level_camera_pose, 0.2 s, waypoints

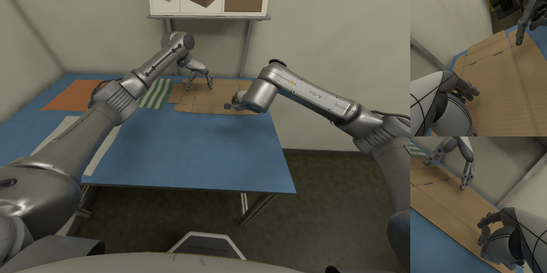R 142 446 504, 1 99 17, 2 -17 99, 0, tips 27 85 102, 31 119 131, 5 44 71, -11 41 64. L -30 434 685, -5 100 -2, -93 -5 -36, 104, tips 9 10 133, 25 -113 135, 6 -112 136, -11 -113 132. Base. Head 5 50. Camera 1283, 0 77 64, 100 0 0
R535611376501599517502483599000t500500500i500500500m500500500r500500500 L493609421495600498407495464104t500500500i500500500m500500500r500500500 B500500500 E500500

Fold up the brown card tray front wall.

R542611383500599514500486599000m500500499r500500501 L487609424496600497412495452104m500499500
